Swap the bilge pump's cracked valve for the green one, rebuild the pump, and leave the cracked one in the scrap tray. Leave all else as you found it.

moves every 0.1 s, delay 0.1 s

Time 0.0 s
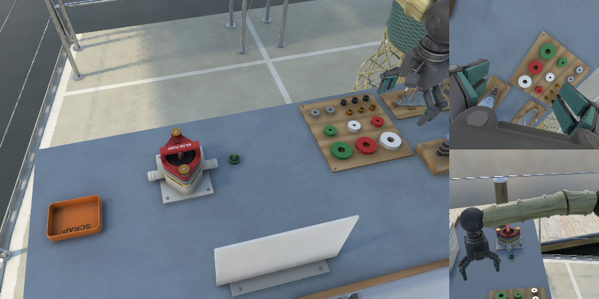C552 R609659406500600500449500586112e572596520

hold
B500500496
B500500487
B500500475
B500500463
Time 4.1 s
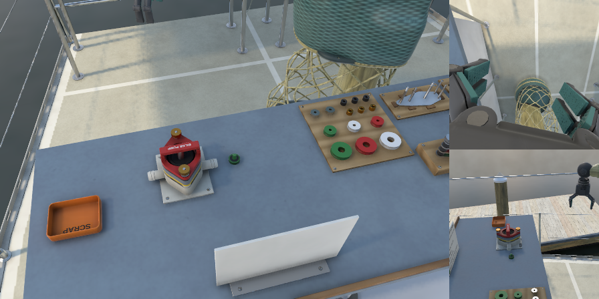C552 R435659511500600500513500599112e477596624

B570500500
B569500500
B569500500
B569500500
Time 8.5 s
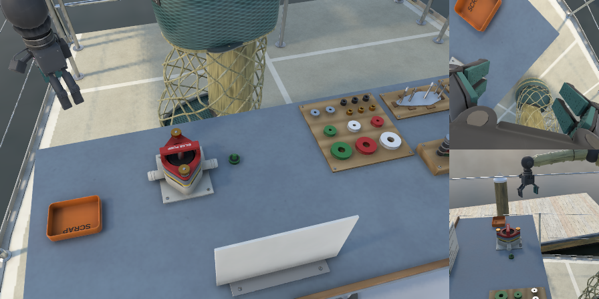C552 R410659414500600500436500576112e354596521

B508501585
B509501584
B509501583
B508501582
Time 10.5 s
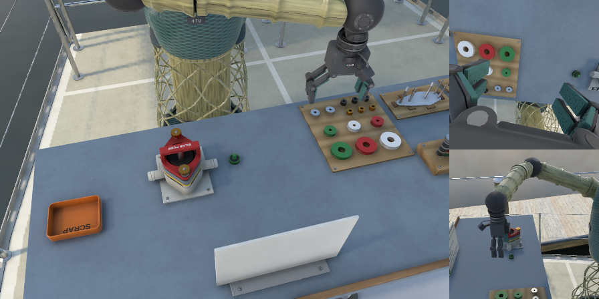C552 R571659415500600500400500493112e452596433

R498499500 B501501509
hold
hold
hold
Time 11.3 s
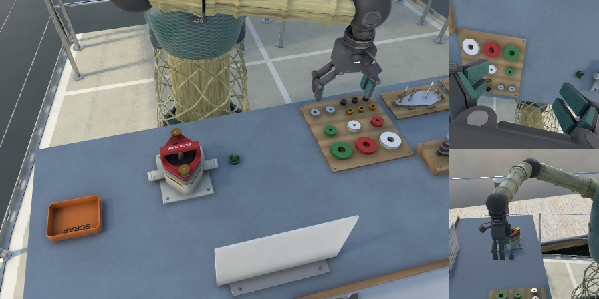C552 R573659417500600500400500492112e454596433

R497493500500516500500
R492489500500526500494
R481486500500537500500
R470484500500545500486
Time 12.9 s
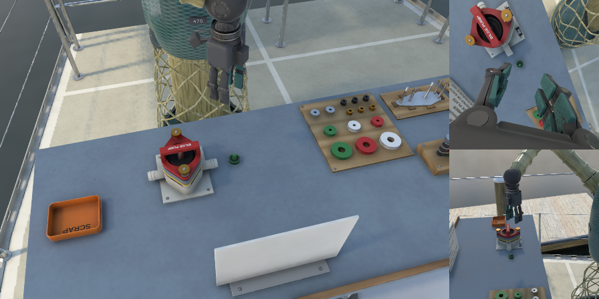C552 R496655416501600500566500575054e388560456

R447517499500545501500
R450521499500548501495
R459524499501548501500e490485521
R470525499500546501500
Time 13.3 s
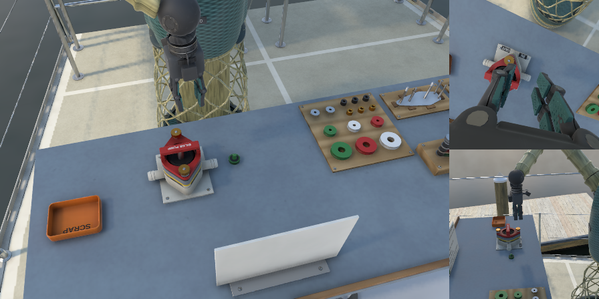C552 R474664416501600500599499514041e377554466

R483522500500537501500
R492517500500528501500
R497511500500517500500
R500505500500508500500
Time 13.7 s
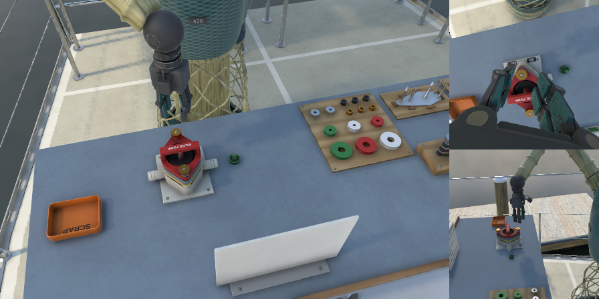C552 R469672416500600500595500470041e381550469

hold
R501500500
hold
hold
R499499499
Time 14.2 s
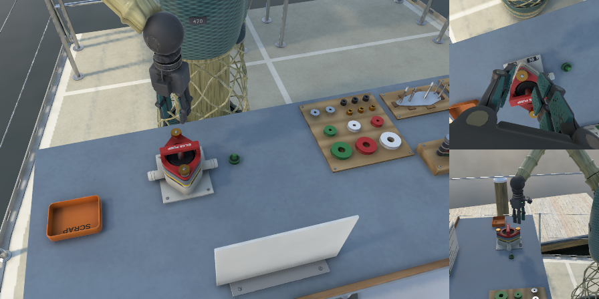C552 R469672416500600500595500468041e382550469

R498500497
R497505494
R496513493
R498520495
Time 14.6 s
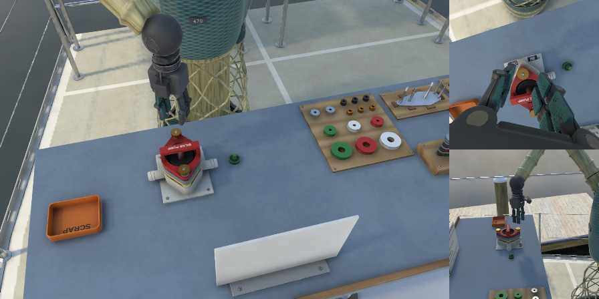C552 R468674414500600500595500468041e382552467

R500524498
R500524500
R500522501
R500517500
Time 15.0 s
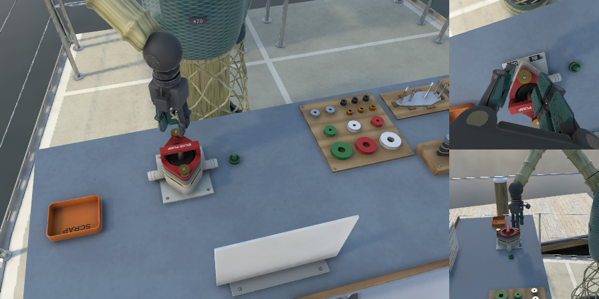C552 R467684413500600500595500468041e384555462

R500513500
R500508500
R501504500
hold
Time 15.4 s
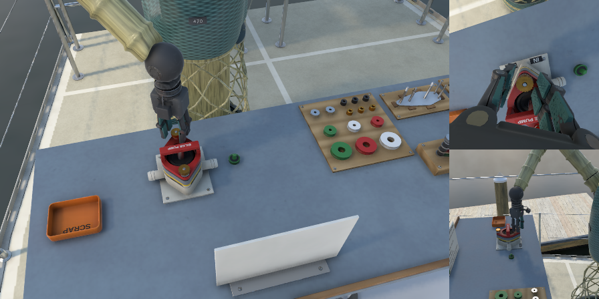C552 R467689413500600500595500468041e386556460

hold
R500500500499500500460
hold
hold
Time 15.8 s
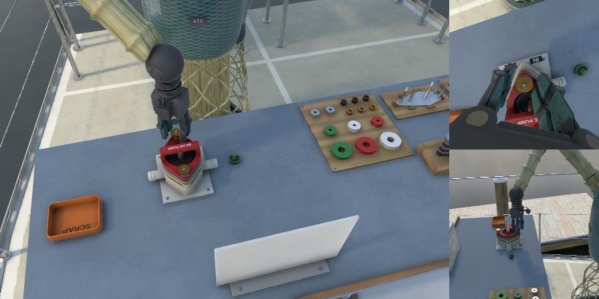C552 R467689413500600500595500468029e386556460

hold
hold
hold
R500499501500485500500
R500499501500468500500
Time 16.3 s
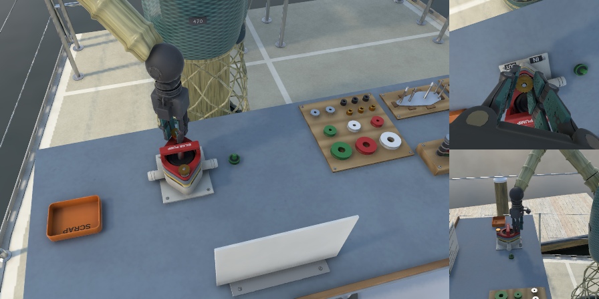C552 R468689413500600499596500471025e384557460

R500499501501456500500
R500499501501449500500
R500499501501447500500e478523489
R500499500500447500500
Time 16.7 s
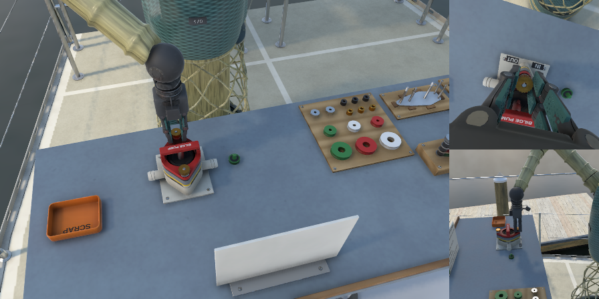C552 R468689413500600500592500539025e375567455

R500499500500447500500
R500499500500447500500
R499499500500447500500
R499499500500447501500
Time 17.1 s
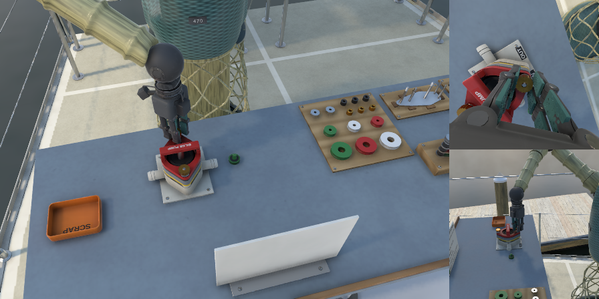C552 R468689413501600500536500593025e367577451

R499499500500446501500
R499499500500446500500
R499499500500448500500
R499499500500449501500
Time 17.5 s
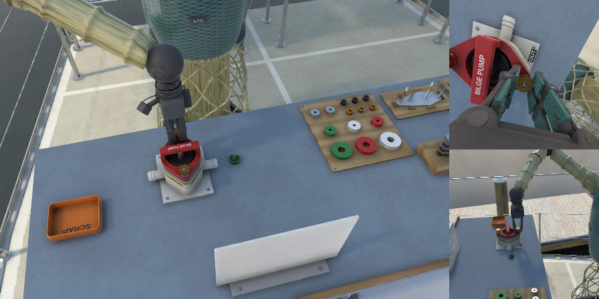C552 R468689413501600500457500590025e362586449

R499499499500449501500
R499499499500449500500
R499499499500449500500
R499499499500449500500
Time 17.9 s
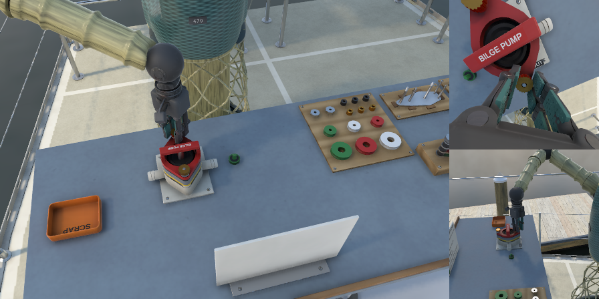C552 R468689413500600500406500534025e359592447

R500499499500449501500
R500499499500449501500
R500499499500449500500
R500499499500449500500
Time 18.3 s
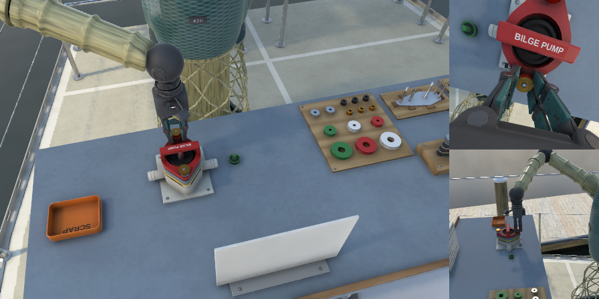C552 R468689413500600500409500459025e356598445

R500499499500452500500
R500499499500458500500
R500499499500470500500
R500499499500486500500
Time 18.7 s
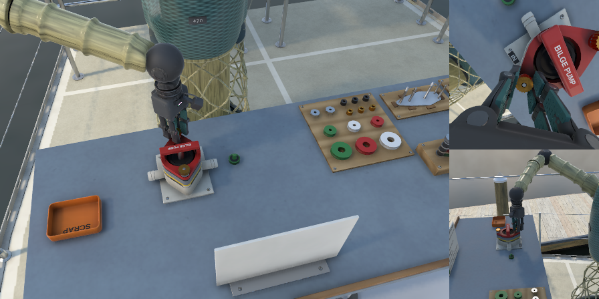C552 R467689413500600500455500411025e355602445

hold
hold
R500499499500500500512
hold
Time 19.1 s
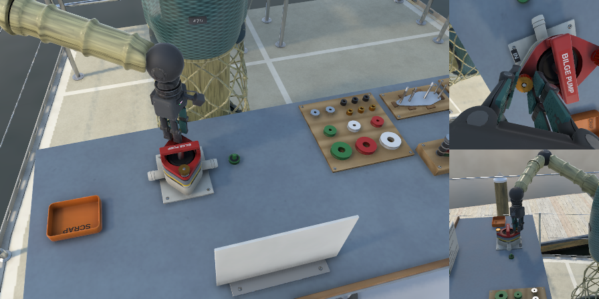C552 R467689413500600500461500408025e355602445

hold
hold
R501500501500503500500
R501500501500516500500
